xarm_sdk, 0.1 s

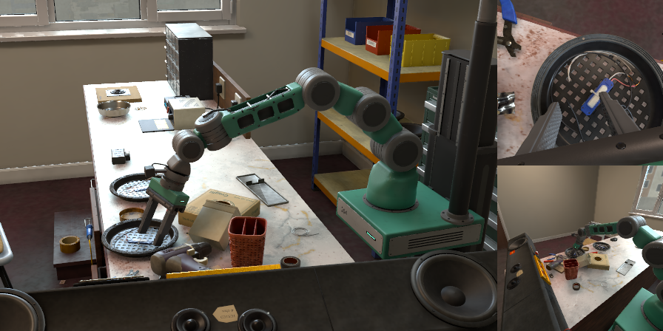R 767 -25 33, 42 4 -91, 43 -89 16, 56. Camera 1007 1463 830, -30 -88 -37, -95 32 1
arm.set_servo_cartesian([766.7, -24.9, 32.8, 169.9, -23.1, 30.1])
arm.set_gripper_position(430)

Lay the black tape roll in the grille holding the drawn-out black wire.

arm.set_servo_cartesian([765.4, -25.4, 37.7, 169.9, -23.1, 30.1])
